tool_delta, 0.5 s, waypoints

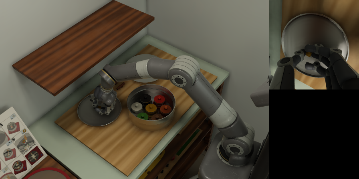R -222 1289 1091, -23 97 10, 89 25 -38, 16, tips 0 -38 181, 30 -17 152, 0 1 170, -30 -17 151. Base. Camera 1321, -3 73 69, 100 4 0

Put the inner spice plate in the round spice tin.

R497501485500500500485t500511499i500500500m500491496r500500500 B500500500
